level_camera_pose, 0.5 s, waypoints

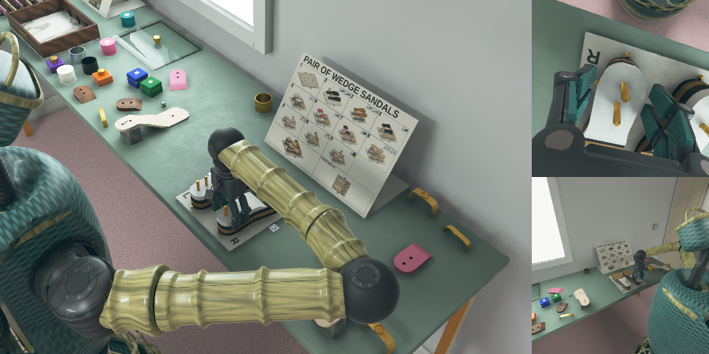R -89 1076 966, -1 100 1, -64 -1 76, 71. Base. Camera 1138, 0 70 71, 100 0 0
R478769491499600501436499576071 B500500500

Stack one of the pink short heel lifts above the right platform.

R481759491499600501436499576071
